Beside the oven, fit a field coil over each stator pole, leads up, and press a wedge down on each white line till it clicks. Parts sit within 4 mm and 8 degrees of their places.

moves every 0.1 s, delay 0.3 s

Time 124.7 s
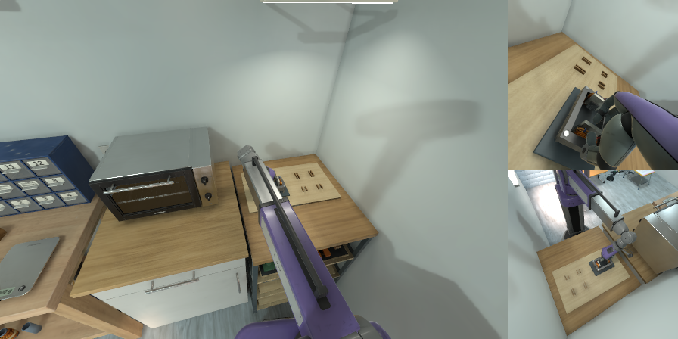C541 R517677425493600500600507506003t517532604i518564605m506535585r491531578l482532570e500625395

R501493499
R501486500
R501480500
R501474499
R501466499
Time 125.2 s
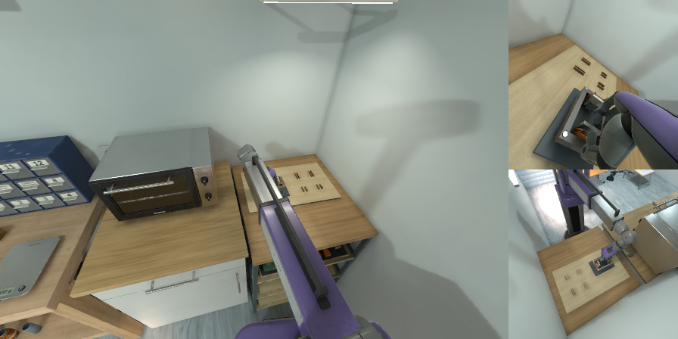C541 R517674425493600500600507506003t517532604i518564605m506536587r491531578l482532570e501622395

R501462499
R501462499
R501467499
R501475499
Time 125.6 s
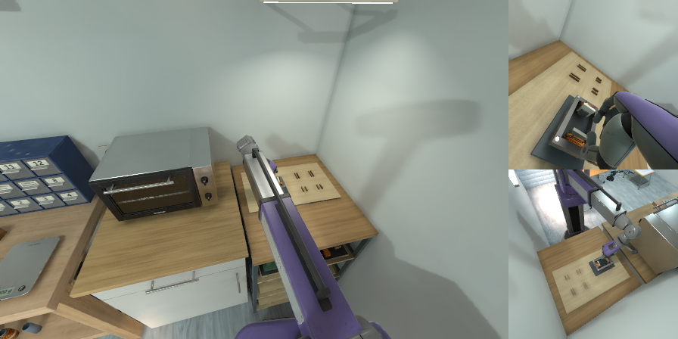C541 R517661425493600500600507506003t517532604i518564605m506536587r491531578l482532570e501611395

R501485499
R501493499
hold
hold
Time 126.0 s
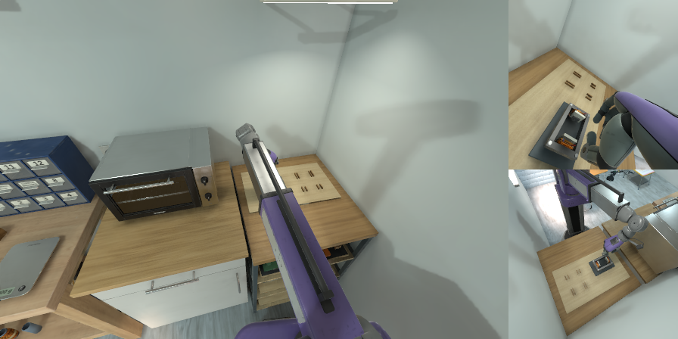C541 R517650425493600500600507506003t517532604i518564605m506536587r491531578l482532570e500602395

hold
hold
hold
hold
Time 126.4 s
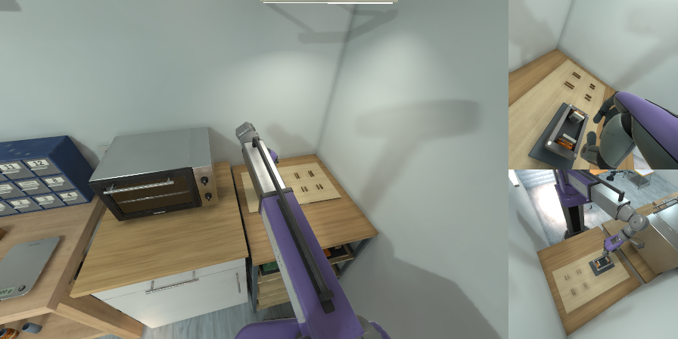C541 R517650425493600500600507506003t517532604i518564605m506536587r491531578l482532570e500601395

hold
hold
hold
hold
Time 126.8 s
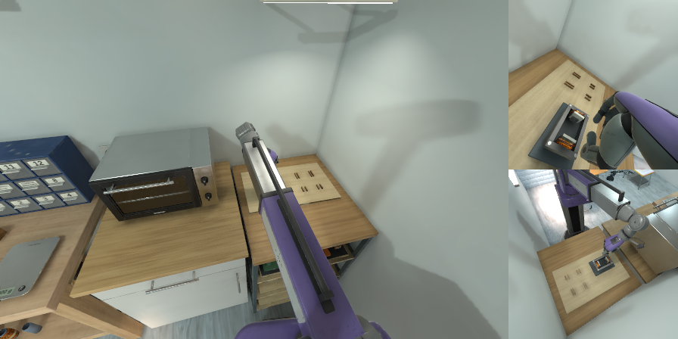C541 R517650425493600500600507506003t517532604i518564605m506536587r491531578l482532570e500601395

done
